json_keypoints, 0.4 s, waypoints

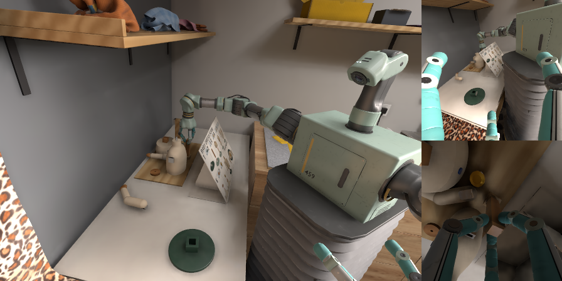R 217 -752 128, 0 0 -100, -79 61 0, 22, tips 0 -14 146, 18 10 146, -19 11 146. L 353 213 405, -28 -96 -7, -90 23 37, 142, tips 0 82 147, 71 -41 147, -71 -41 147. Base. Camera 670 281 731, -45 -76 -47, -88 47 8
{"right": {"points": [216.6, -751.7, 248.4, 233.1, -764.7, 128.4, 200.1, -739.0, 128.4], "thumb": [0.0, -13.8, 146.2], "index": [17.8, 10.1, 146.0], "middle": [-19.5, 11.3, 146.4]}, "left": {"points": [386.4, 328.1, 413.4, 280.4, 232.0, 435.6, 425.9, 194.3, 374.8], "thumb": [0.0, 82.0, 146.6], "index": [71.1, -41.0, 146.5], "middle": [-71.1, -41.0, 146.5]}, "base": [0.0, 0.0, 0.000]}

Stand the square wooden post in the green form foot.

{"right": {"points": [216.4, -752.0, 255.2, 225.8, -759.0, 135.2, 207.4, -744.5, 135.2], "thumb": [0.0, -3.8, 140.7], "index": [2.2, 1.5, 138.3], "middle": [-3.0, 1.8, 138.7]}, "left": {"points": [385.9, 328.8, 413.5, 280.1, 232.4, 435.4, 425.8, 195.1, 374.8]}, "base": [0.0, 0.4, 0.000]}
